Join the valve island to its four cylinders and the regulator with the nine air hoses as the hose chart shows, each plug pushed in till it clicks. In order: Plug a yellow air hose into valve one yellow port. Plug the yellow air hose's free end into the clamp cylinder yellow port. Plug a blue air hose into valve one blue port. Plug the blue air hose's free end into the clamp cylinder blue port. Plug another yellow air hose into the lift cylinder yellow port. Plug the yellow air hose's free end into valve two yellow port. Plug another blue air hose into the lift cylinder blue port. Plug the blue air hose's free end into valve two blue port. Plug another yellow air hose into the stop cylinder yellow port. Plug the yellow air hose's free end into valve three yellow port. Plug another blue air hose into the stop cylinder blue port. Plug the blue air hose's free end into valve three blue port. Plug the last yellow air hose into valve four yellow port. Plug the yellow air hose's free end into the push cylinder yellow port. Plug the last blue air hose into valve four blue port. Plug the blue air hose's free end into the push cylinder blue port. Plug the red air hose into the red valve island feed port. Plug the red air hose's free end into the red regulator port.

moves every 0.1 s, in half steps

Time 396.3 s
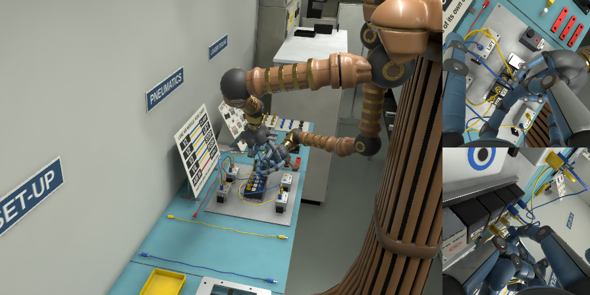C526 R554736675433535434471406479000t500529636i514501680m500476590r487499679e660681641 L546714679510592538541462583000t500507663i624500674m501493662r384500677e517596565

Ri482499489r518501489
hold
hold
Ri483499490
hold
Rr517501490
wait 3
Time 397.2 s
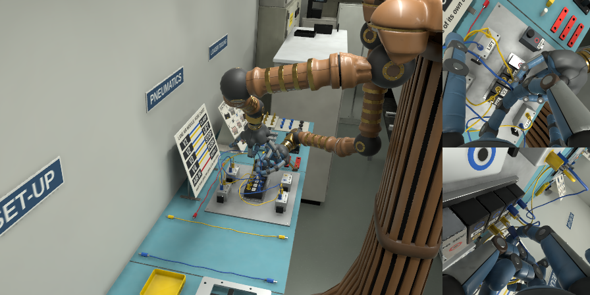C526 R554736675433535434471406479000t500529636i514501680m500476590r487499679e660681641 L546714679510592538541462583000t500507663i624500674m501493662r384500677e517596565

R503498498507500496500 L500502496
R505500497514500492500 L497506492
R507498496518500487500 L496510490
R507498496519502486500 L494510490
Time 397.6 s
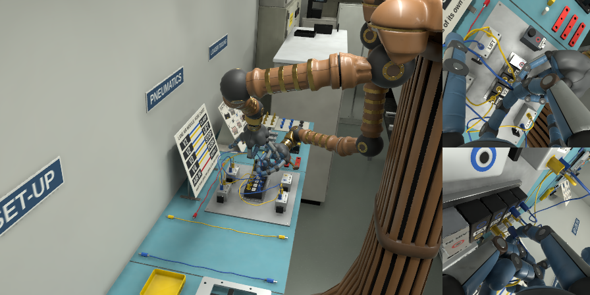C526 R555736675436544437466410472000t500529636i514501680m500476591r487499679e662681639 L545715678510592538541462583000t500507663i624500674m501493662r384500677e517597564

R505498497521502485500 L494510490
R505500497519500486500 L496510490
R505500497516500488500 L497510492
R505500497513500490500 L497508492
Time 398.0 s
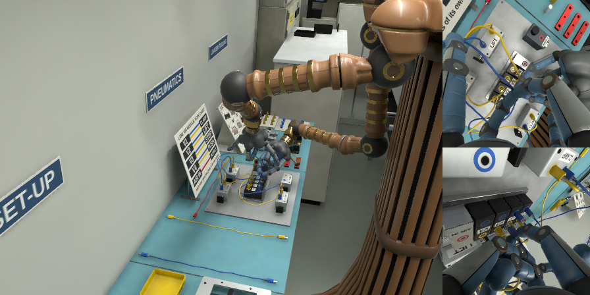C526 R556737675441559445456419460000t500529636i514501680m500476590r487499679e665680636 L544717677510592538541462583000t500507663i624500674m501493662r384500677e517599564

hold
hold
hold
hold
R501502497 L501502497
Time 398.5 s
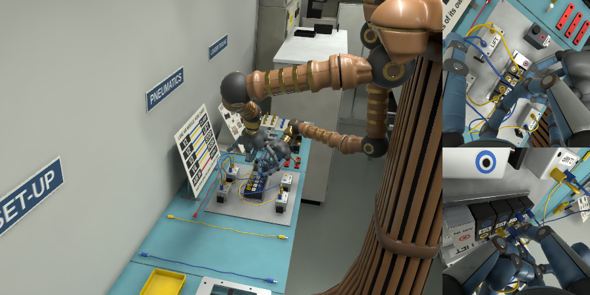C526 R556737675442562446455421458000t500529636i514501680m500476590r487499679e666680635 L544718677510592538541462583000t500507663i624500674m501493662r384500677e517599563

R501508497 L501508497
R501508497 L502510496
R502508499 L503508498
R502506499 L502506499
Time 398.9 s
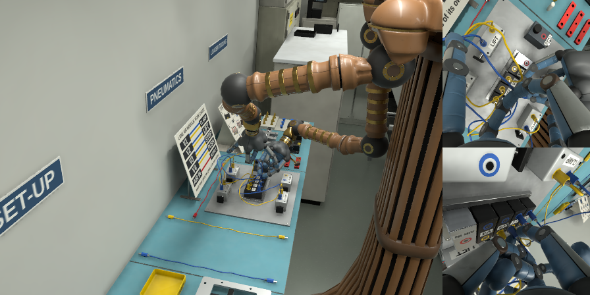C526 R556739675442562446455421458000t500529636i514501680m500476590r487499679e665680636 L544720677510592538541462583000t500507663i624500674m501493662r384500677e517600564

R501506497 L501504497
R501506497 L502504496
R502506496500500500500 L502506496
R503508498 L503510498
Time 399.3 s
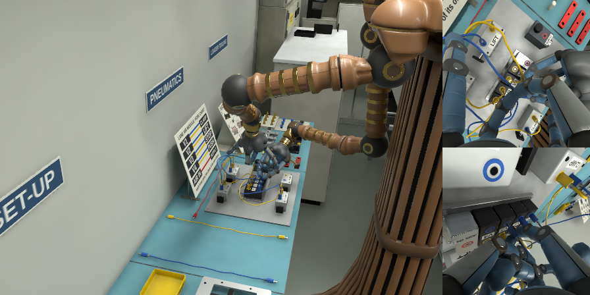C526 R556741675442562446455421458000t500529636i514501680m500476590r487499679e665680636 L543722677510592538541462583000t500507663i624500674m501493662r384500677e518601564

R502510499 L503510498
R502512499 L502510499
R502514499 L501508497
R502514499
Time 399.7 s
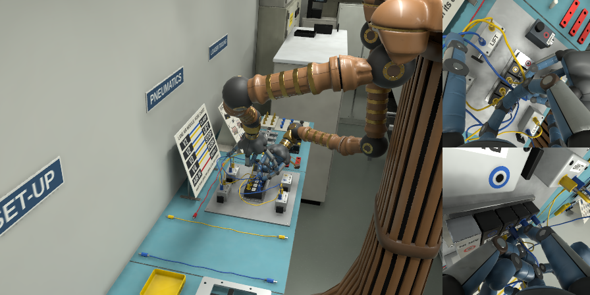C526 R556743676442561446455421458000t500529636i514504680m500476591r487502679e665680636 L544724677510592538541462583000t500507663i624500674m501493662r384500677e518603564

R502516499 L501500497
R502516496
R502514496
hold
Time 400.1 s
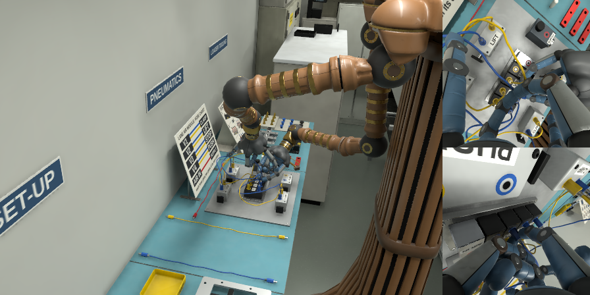C526 R556745676442561446455421459000t500529636i514506679m500476590r487504679e664680637 L544724677510592538541462583000t500507663i624500674m501493662r384500677e518603564

hold
hold
Ri508500501r492500501
hold
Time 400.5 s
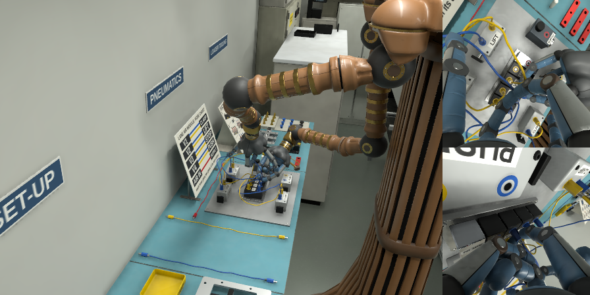C526 R556746676442561446455421458000t500529636i517506679m500476590r485505678e664680637 L544724677510592538541462583000t500507663i624500674m501493662r384500677e518603564

Ri508500501r492500501
Ri508499500r492499500
Ri508497500r492497500
Ri507495500r492497500
